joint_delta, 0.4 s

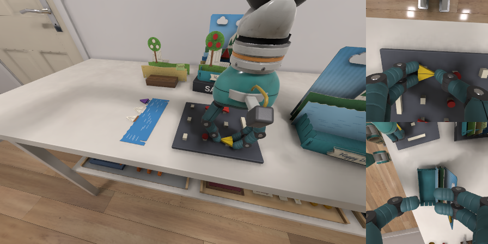R joints 102 71 -70 106 106 -96 71, 440 -216 275, 0 0 -100, 98 -20 0, 19, tips 0 -19 129, 12 17 130, -12 17 131. L joints 89 25 -84 97 79 -78 1, 372 -44 27, -1 -1 -100, 1 100 -1, 22, tips 0 20 146, 12 -20 147, -12 -20 147. Torso joints 473. Base. Head 11 43. Camera 189 16 230, 72 14 -68, 19 -98 0

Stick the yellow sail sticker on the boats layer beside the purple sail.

R500500500500500500500499t500500500i500500500m500500500 L507504508507509491502485t500493498i500506498m500507498
